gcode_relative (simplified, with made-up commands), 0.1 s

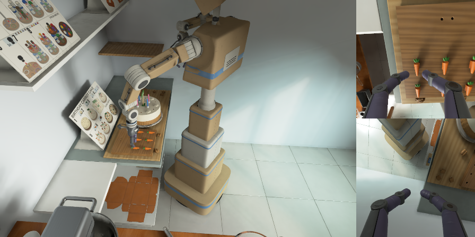R 358 -176 1111, 1 0 -100, 72 69 1, 19, tips 0 -18 146, 0 17 146. L 181 555 920, 0 0 -100, 54 -84 0, 26, tips 0 22 146, 0 -21 147. Base. Camera -593 1195 1893, 45 -64 -62, -80 -59 3

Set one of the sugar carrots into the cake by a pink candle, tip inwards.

T1 G91 G1 X0.0 Y0.0 Z0.0 A0.0 B0.0 C0.0 S19.3
T2 G91 G1 X0.0 Y-1.3 Z-9.4 A0.0 B0.0 C0.0 S22.4
